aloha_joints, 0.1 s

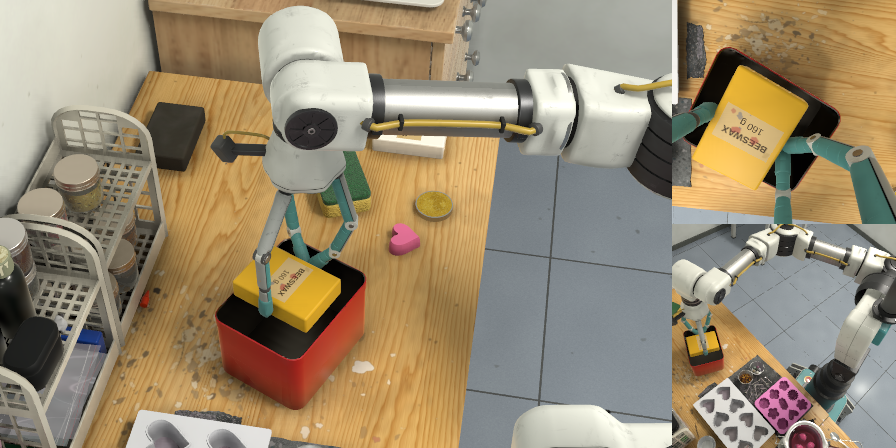R joints 96 -12 -82 85 87 -98 130, 497 269 128, 0 0 -100, 83 -56 0, 44, tips 0 -77 200, 4 1 200, -4 1 200. Torso joints 244. Camera -333 237 1081, 68 0 -73, -1 -100 0
[1.677, -0.202, -1.435, 1.480, 1.523, -1.706, 2.266, 0.25, 0.000, -0.077, 0.200, 0.004, 0.001, 0.200, -0.004, 0.001, 0.200, 0.244]

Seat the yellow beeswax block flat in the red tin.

[1.662, -0.198, -1.445, 1.485, 1.512, -1.695, 2.265, 0.29, 0.000, -0.066, 0.202, -0.014, -0.008, 0.192, 0.013, -0.007, 0.192, 0.244]
